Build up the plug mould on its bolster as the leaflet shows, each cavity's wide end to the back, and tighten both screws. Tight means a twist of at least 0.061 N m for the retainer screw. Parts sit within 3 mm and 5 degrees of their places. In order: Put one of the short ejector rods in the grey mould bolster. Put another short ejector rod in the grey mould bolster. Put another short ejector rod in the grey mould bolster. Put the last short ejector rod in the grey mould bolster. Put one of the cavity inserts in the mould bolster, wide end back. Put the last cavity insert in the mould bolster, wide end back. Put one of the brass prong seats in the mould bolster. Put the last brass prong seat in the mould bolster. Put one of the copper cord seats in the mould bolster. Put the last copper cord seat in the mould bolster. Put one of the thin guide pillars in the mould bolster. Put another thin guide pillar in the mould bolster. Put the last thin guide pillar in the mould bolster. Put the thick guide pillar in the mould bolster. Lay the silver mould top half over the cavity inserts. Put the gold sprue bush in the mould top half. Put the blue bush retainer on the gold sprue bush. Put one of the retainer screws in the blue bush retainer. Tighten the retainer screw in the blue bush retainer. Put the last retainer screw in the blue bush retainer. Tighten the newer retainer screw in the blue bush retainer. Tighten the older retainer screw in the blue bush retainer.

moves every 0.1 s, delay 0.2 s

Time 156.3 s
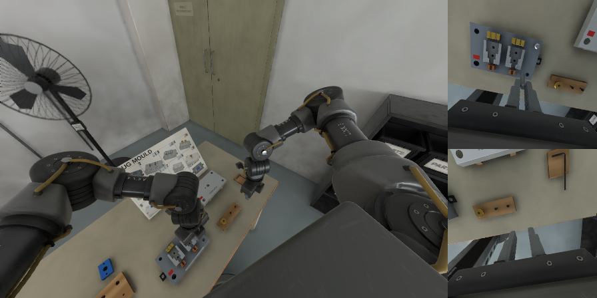C544 R530658337500600500563500578025e578556354 L476661298500600499563501577011e421569297

L499509500
hold
hold
hold
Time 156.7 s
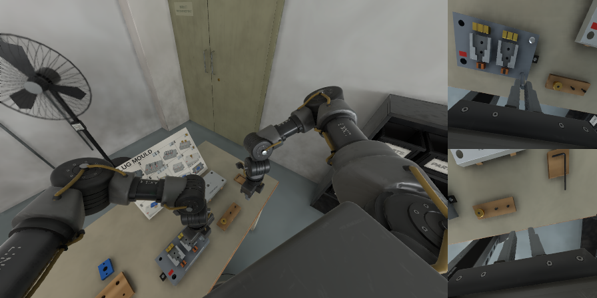C544 R530658337500600500563500578025e578556355 L478667299500600500564500577011e423572297

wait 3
L500500499
L501501498
hold
L501501499
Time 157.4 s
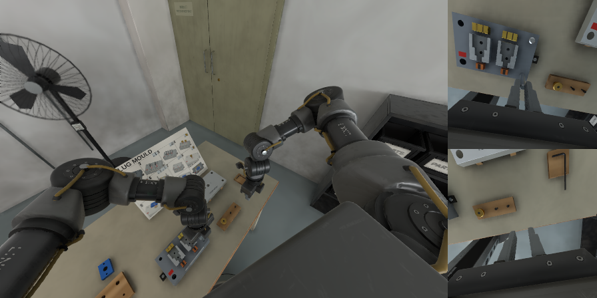C544 R530658337500600500563500578025e578556355 L478667299500600500563500577011e423572297

L500502500
L500504500
L500505500
L500505500
